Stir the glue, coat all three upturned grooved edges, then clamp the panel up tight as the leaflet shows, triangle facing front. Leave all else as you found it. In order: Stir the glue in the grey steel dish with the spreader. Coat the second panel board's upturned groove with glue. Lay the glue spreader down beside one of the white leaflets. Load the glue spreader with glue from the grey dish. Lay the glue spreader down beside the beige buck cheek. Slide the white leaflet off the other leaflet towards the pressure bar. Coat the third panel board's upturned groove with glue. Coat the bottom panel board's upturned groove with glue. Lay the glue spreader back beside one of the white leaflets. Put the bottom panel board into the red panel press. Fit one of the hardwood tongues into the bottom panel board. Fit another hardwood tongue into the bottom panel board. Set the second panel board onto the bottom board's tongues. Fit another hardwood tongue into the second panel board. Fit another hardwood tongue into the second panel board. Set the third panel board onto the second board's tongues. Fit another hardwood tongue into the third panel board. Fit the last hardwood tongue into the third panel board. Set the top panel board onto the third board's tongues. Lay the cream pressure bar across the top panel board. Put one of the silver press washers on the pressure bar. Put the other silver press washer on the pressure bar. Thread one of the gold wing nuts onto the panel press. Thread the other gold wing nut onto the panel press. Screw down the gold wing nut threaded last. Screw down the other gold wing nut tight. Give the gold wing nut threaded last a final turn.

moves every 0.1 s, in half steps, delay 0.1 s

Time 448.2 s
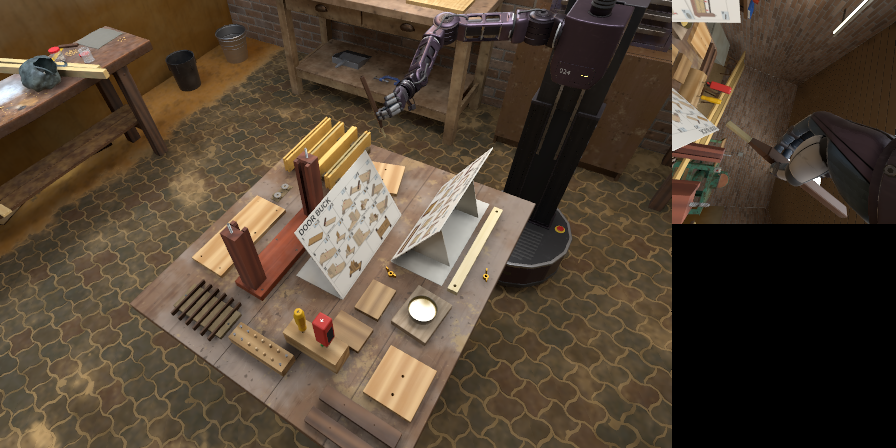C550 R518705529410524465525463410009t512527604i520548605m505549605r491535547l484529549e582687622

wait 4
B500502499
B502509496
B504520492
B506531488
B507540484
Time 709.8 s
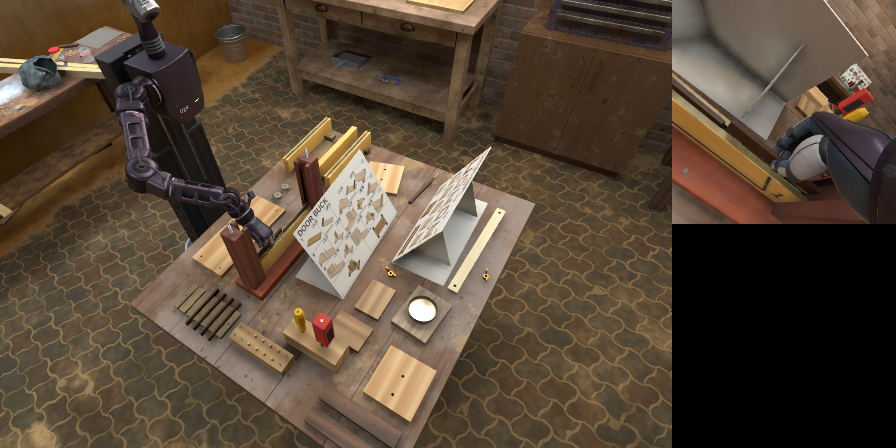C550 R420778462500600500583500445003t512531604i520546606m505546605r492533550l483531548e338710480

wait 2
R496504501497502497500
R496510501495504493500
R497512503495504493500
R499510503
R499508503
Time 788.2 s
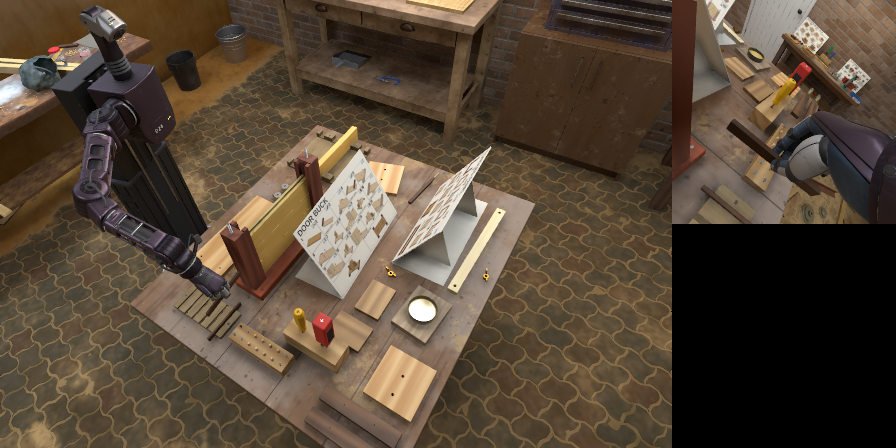C550 R400756405502600508587502451003t513531604i520546606m505546605r492534548l483533546e321695444

R580418543502502499500
R580428559499504498500
R577442575497506499500e549462519
R574454587497508499500e549460521
R567466598497508499500
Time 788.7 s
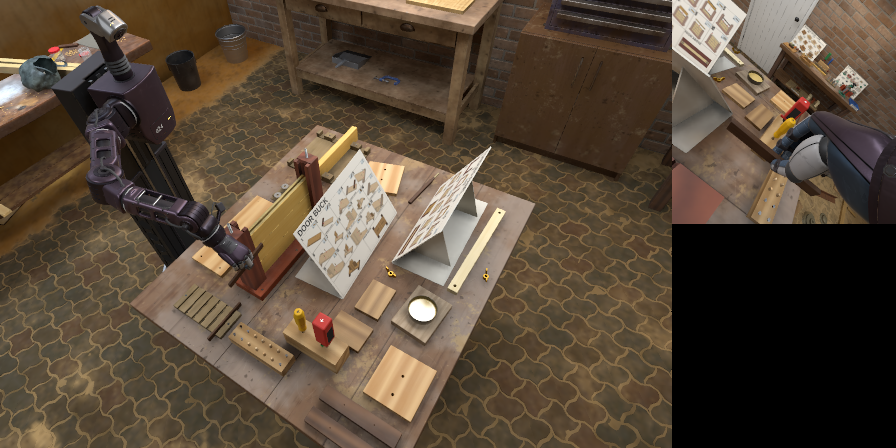C550 R422737420503600508585502448003t513531604i520546606m505546605r492534548l483533546e336685449

R560478607497506499500
R551490611496504501500
R544494614496504501500
R537500619496504501500e542476530
R530504624496504501500e544474534
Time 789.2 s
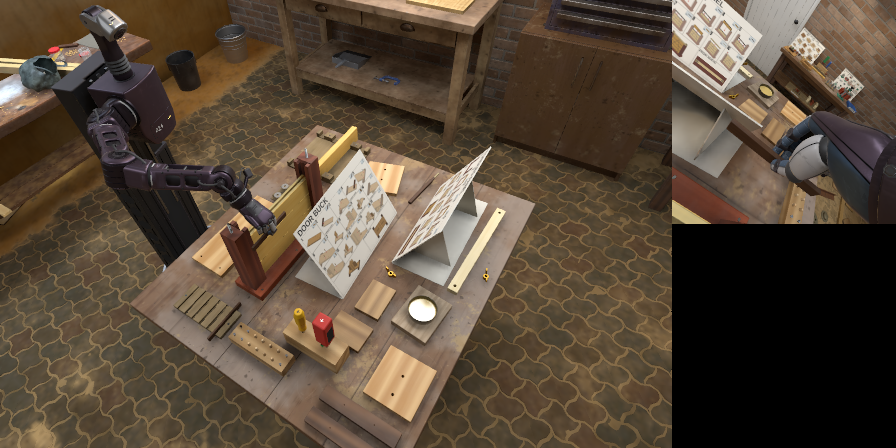C550 R434735445503600505583501445003t513531604i520546606m505546605r492534548l483533546e345680454

R524508624496502501500
R518510624496500501500
R511514623
R506516623499498503500e545492542
R508518615499498503500e546494546
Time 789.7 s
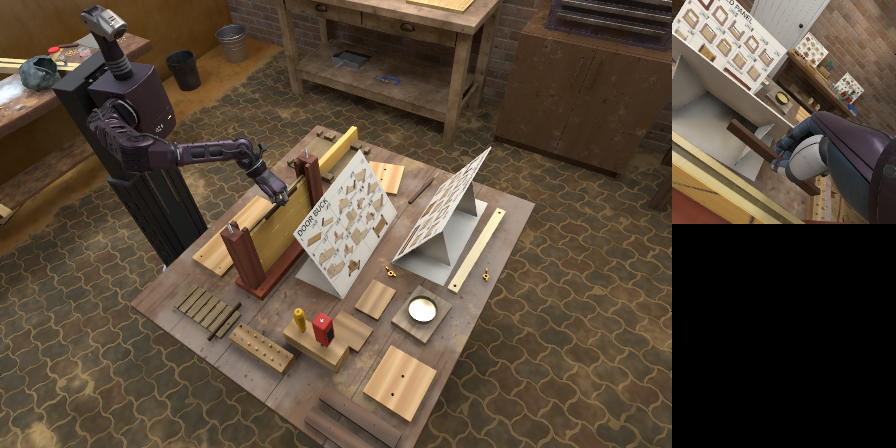C550 R439738478501600502583500444003t513531604i520546606m505546605r492534548l483533546e358675465

R509518604497498503500e545500547
R515520580498498501500e541508542
R517522553
R512516525
R504504509
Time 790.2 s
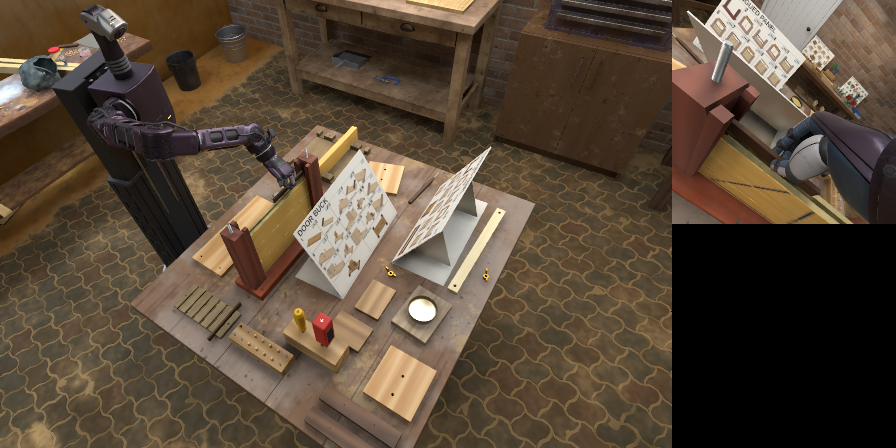C550 R442743495500600501583500445003t513531604i520546606m505546605r492534548l483533546e367677474

hold
R497498503
hold
R499502503497500497500
R497508503494500491500
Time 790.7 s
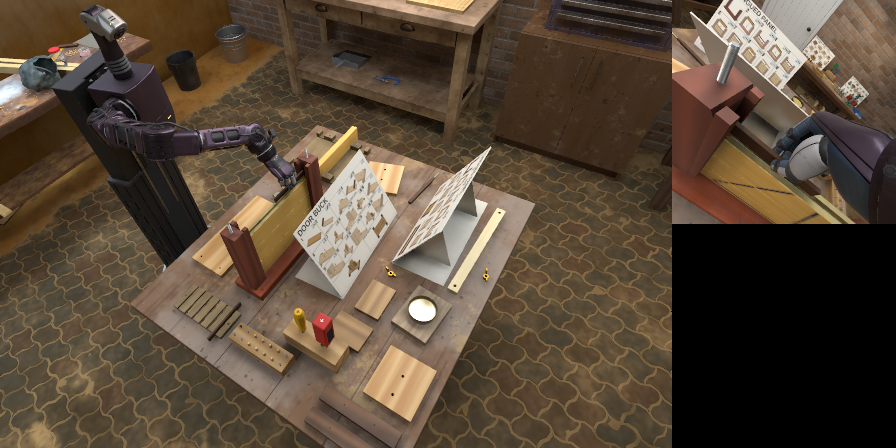C550 R442743495501600501583500445003t513531604i520546606m505546605r492534548l483533546e367677474

R497510503494500491500
R497510503498500494500
R499508503
R499508503
R499508503
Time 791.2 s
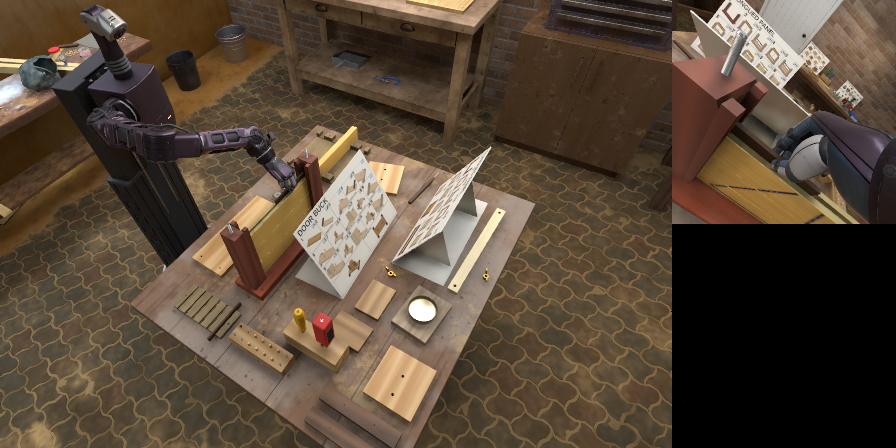C550 R442746495505600498583495445003t513531604i520546606m505546605r492534548l483533546e367678474

R499510503
R499506503
hold
Rl500499501
hold
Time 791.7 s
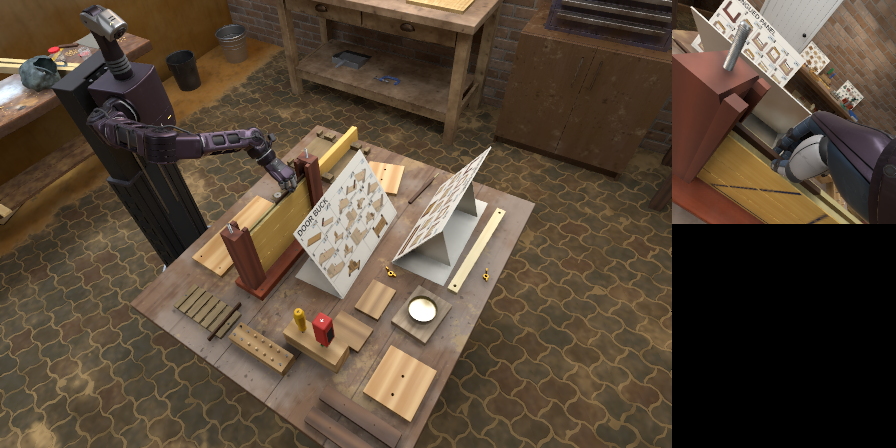C550 R442747495505600498583495445003t513531604i520547606m505547605r492534548l483532547e367679474

hold
Rt501506498i499497499m500497499
Rt499500500i500499500m500499500l500501500
Rt500498500i500502500m500502500
Rt500496500i500504500m500504500
Rt500491500i501511499m500510500r500500502
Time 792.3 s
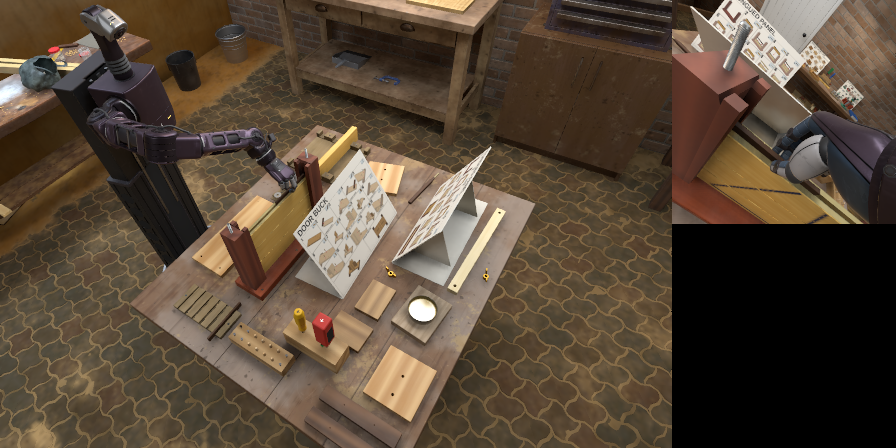C550 R442747495505600498583495445007t513529604i520548606m505549606r492534548l482532547e367679474

R499500503i500511499m500509500r500500503l500500501
Rt500496500
Ri499501500m500502500r499501504l500500501
Ri500498500m500499500r499500503l500500502
hold
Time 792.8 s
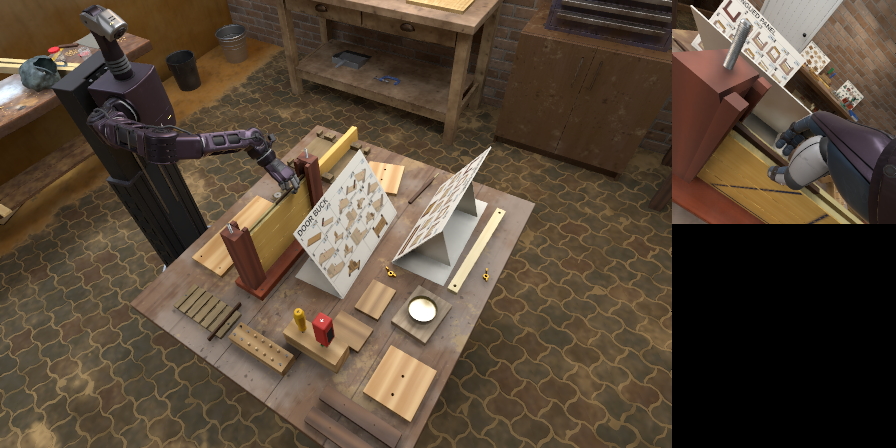C550 R442747495505600498583495445022t513523604i520557605m505557606r492535553l482532548e367679474

Rr500500502
Rl500500501
Rr500500501
R499494503r500499501
R498476501
R497456493
R494446459e474470478
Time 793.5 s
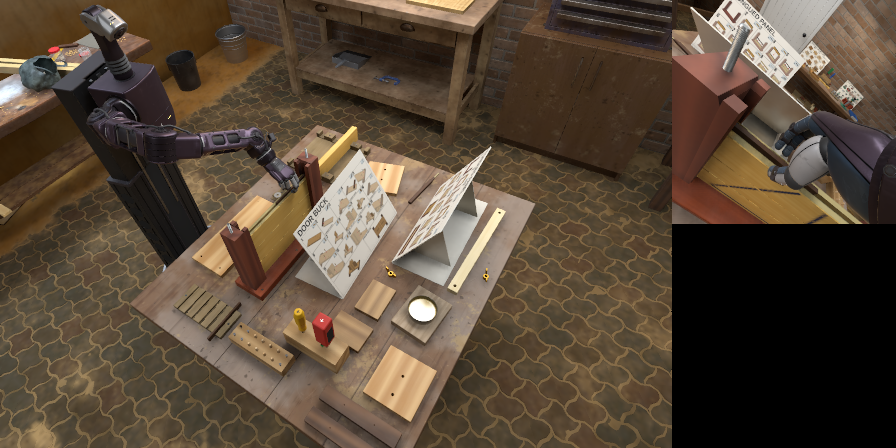C550 R442745495505600498583495445021t513523604i520556605m505556606r492534555l482532550e366677473

R490450422504498499500e455474458
R486456396
R484460390506498498500
R482464391504498499500
R478468390504496499500e443500456
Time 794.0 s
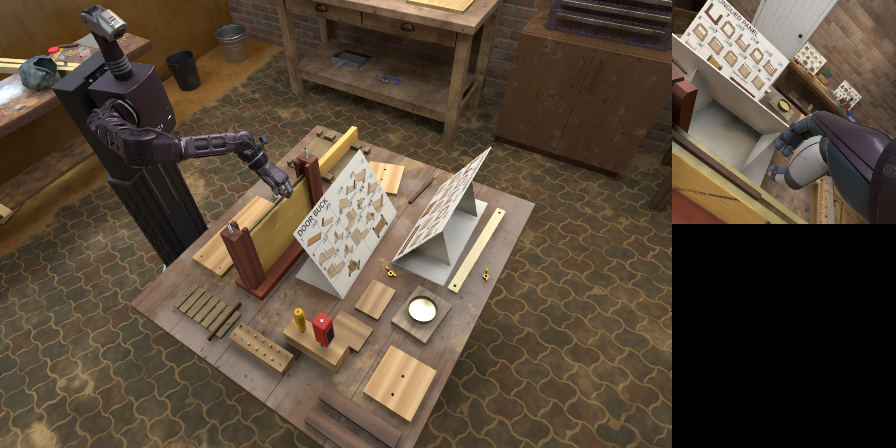C550 R440734476506600501584496446021t513523604i520556605m505556606r492534555l482532550e356674464

R471474391504496499500e445502460
R468480388504496499500e446512461
R462488390504496499500e449520464
R459498392503494497500e451520468
R454506396503494497500
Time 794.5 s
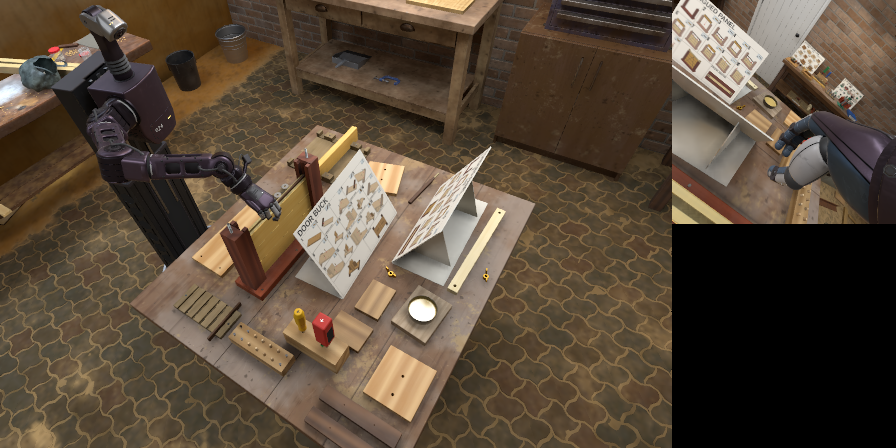C550 R432729445507600505586497449021t513523604i520556605m505556606r492534555l482532550e340677452

R449516400501494497500
R444530404
R440542410499496498500
R436556420
R436566431498498501500
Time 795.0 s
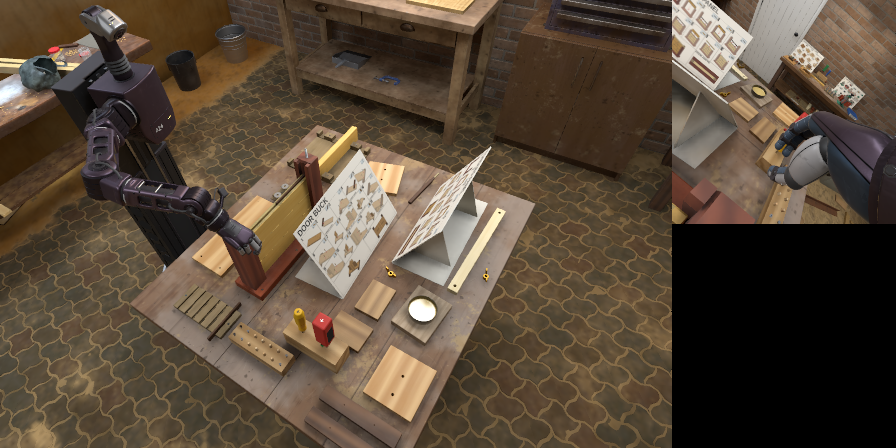C550 R421734422509599507588496452021t513523604i520556605m505556606r492534555l482532550e332684447

R436576444e470536489
R437584456497502503500e471530492
R438592469497504503500
R441596476495504504500
R445600486495506504500
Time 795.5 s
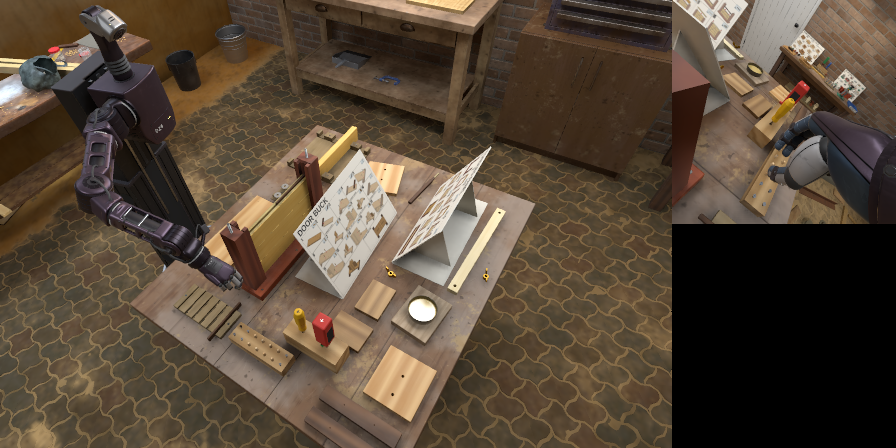C550 R404757407507600505588497452021t513523604i520556605m505556606r492534555l482532550e322695444

R447604496496506506500
R449606503496508506500
R451606507496508506500
R454604508496508506500
R456598509496508506500
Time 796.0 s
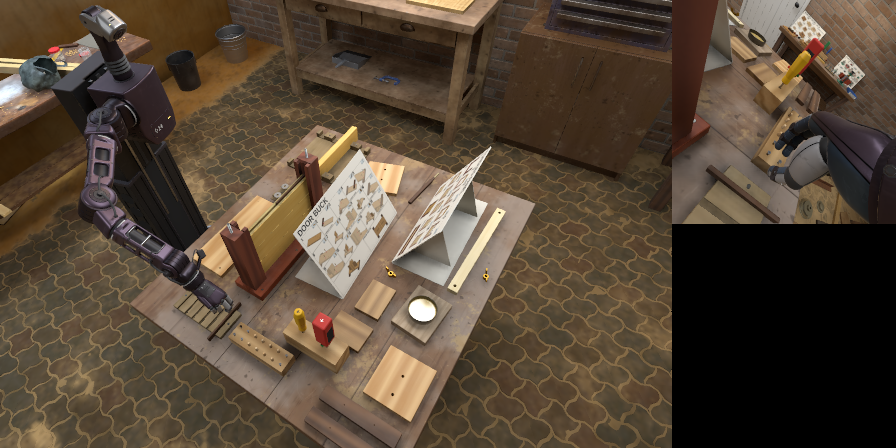C550 R391783406502600502585499447021t513523604i520556605m505556606r492534555l482532550e321704445

R471564509
R488526507
R497502503498500501500
hold
hold
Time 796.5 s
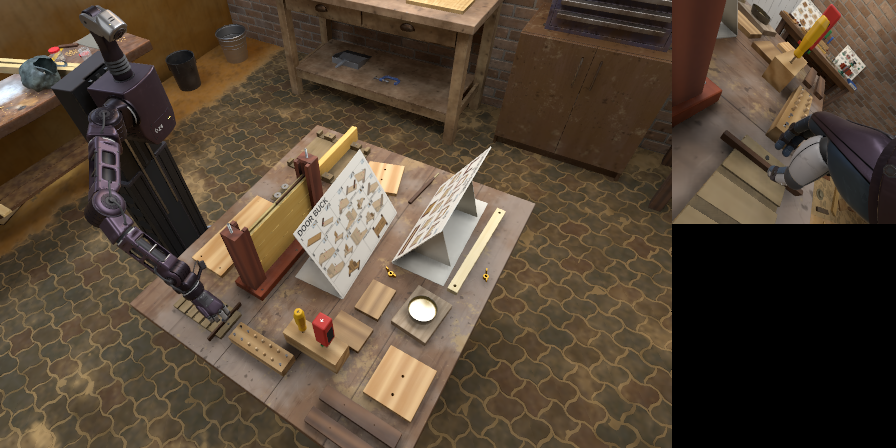C550 R386795406500600500583500445021t513523604i520556605m505556606r492534555l482532550e322708445

hold
R500512504
R500526504
R500532504
R501526502
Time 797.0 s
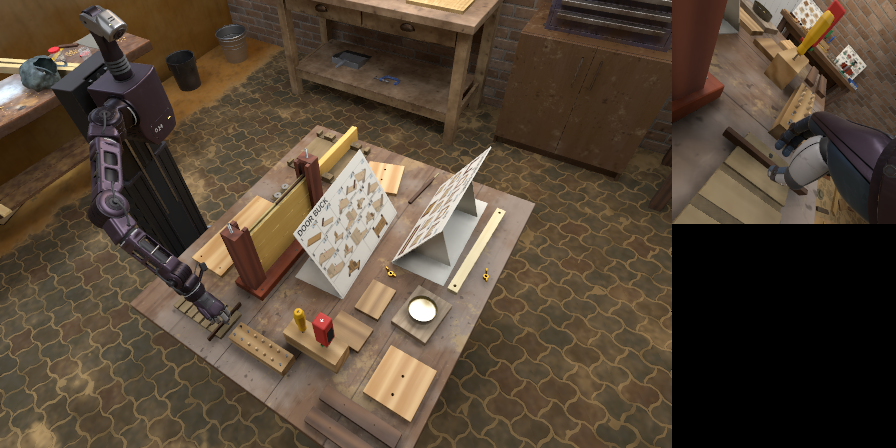C550 R386798406500600500583500445021t513523604i520556605m505556606r492534555l482532550e323710446

R499522503
R499520503
R500512504
R500504504
hold
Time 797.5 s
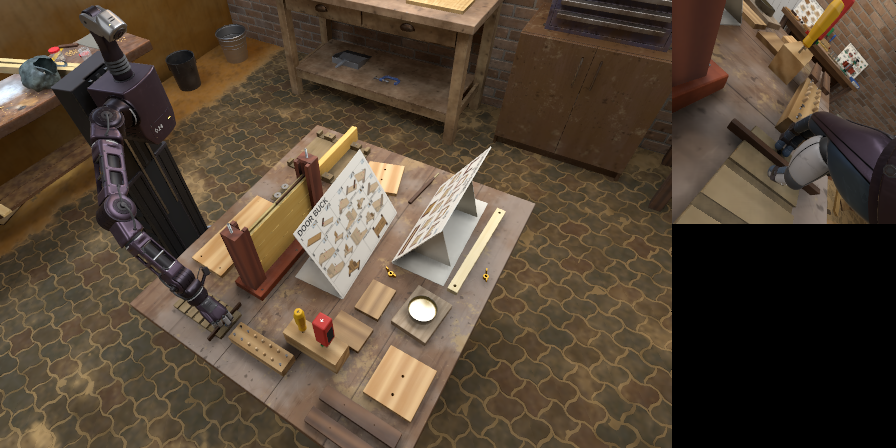C550 R386803406500600500583500445021t513523604i520556605m505556605r492534555l482532550e325716448

hold
Rt500504500i500495500m500495500
hold
Rt500504500i500495500m500494500
Rt500504500i500495500m500494500
Rt500504500i500495500m500495500
Rt500504500i500495500m500494500
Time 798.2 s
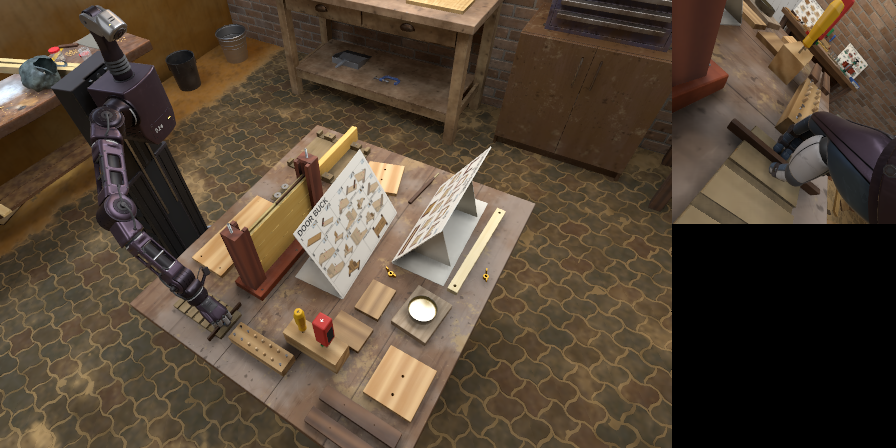C550 R386803406500600500583500445010t513527604i520551605m505549606r492534555l482532550e325716448

Rt500504500i500494500m500494500
Rt500499500i500494500m500499499
Rt500504499i499498499m500498498
Rt501510497i498497498m500496497r500500498l501501499
Rt501514495i498496497m500494497l501500498
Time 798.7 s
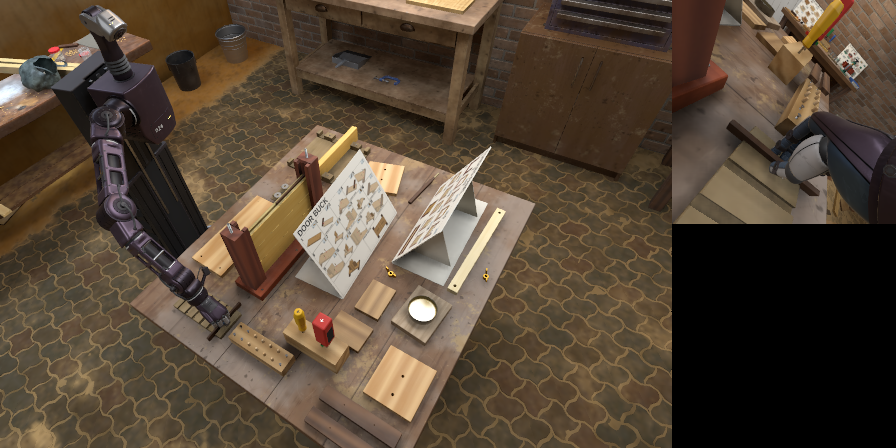C550 R386803406500600500583500445005t513528605i521545607m505546606r492534555l482532550e325716448

Ri499496497r500500497
Rl501500498
Rt501511496i499494497m499494497r500500498l501500498
Rr500500498
Rr500500498l500500498
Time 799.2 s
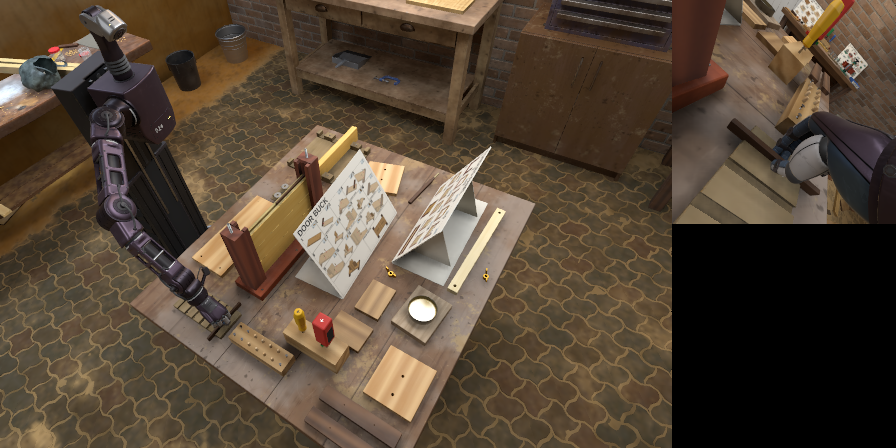C550 R386803406500600500583500445003t513531604i520546605m506546605r492534552l483533547e325716448

hold
Rr500500498l501499501
hold
hold
hold
Rl501499501
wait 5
R500474504
R501450502
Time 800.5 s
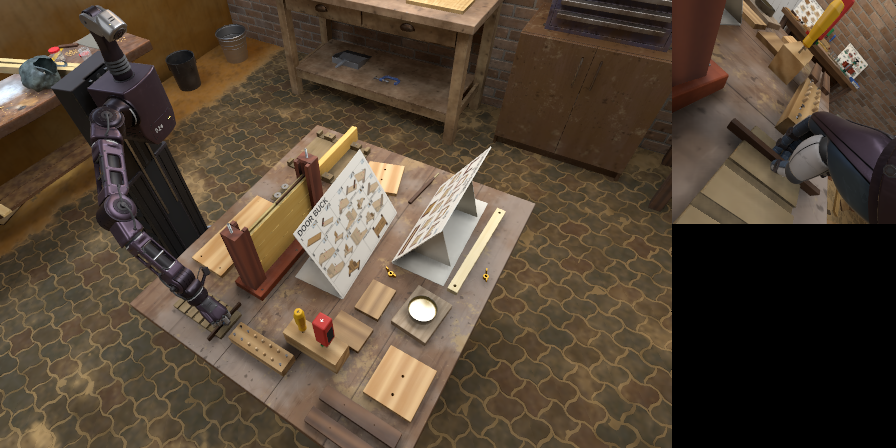C550 R386803406500600500583500445003t513531604i520546605m506546605r492533550l484531547e325716448

R504424494502502499500
R510410487
R520398485504502499500
R527392487504500500500
R534388493
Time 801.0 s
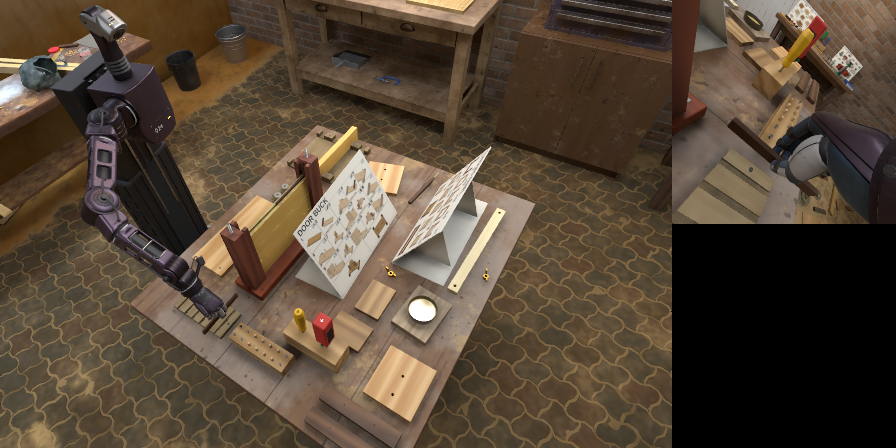C550 R389783403501600501583500444003t513530604i520546605m506546605r492533550l484531547e321705444

R538386502
R541388511
R542390520
R545394525
R547396531498498501500
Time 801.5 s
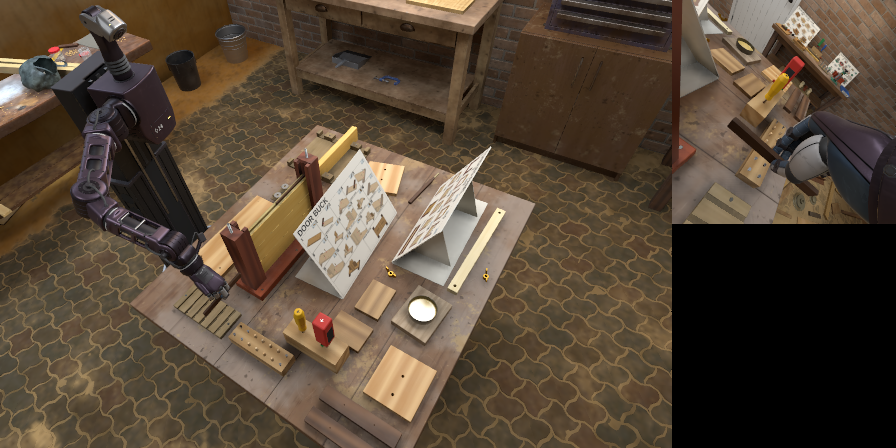C550 R399755404500600502583501444003t513530604i520546605m506546605r492533550l484531547e320695443

R549398536496498501500e526460507
R551398540496498501500e532452511
R550402544496498501500e531456513
R550404549496498501500e536458516
R551406557496498501500
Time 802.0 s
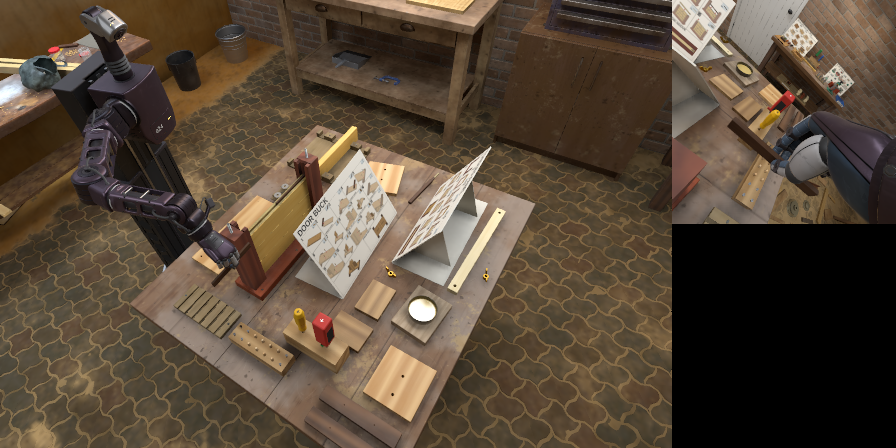C550 R411730413499600500584501445003t513531604i520546605m506546605r492533550l484531547e327684445

R551412563496498501500
R552418572496498500500
R549430579496498500500
R547446591496498501500
R540468600
